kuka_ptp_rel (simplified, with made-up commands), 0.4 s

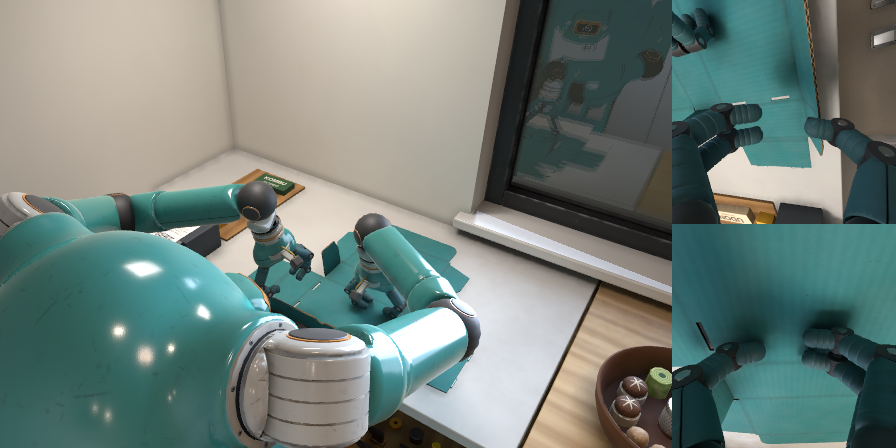R joints 69 23 -59 71 53 -83 -33, 547 -46 3, 17 0 -99, 1 100 1, 31, tips 0 -25 130, 12 23 129, -12 23 131. L joints 57 42 -47 117 53 -99 54, 430 107 89, 24 -6 -97, -92 30 -24, 36, tips 0 27 130, 12 -27 130, -12 -26 130. Torso joints 475. Base. Camera -271 -451 847, 70 44 -56, 53 -85 1

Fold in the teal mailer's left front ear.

R: GRIP(40.7)
L: PTP_REL {A1 -3.29, A2 7.35, A3 1.78, A4 4.33, A5 4.68, A6 5.01, A7 -13.81}
L: GRIP(37.2)
